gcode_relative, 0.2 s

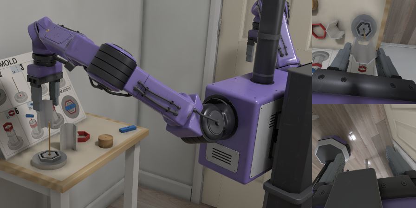R 416 -568 214, 0 0 -100, 0 -100 0, 94. L 500 433 191, 0 0 -100, -20 98 0, 55. Base. Camera -564 1093 648, 64 -69 -34, -71 -70 6

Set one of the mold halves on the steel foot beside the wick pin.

T2 G91 G1 X-2.4 Y-0.4 Z-23.9 A0.0 B0.0 C0.0 S50.6
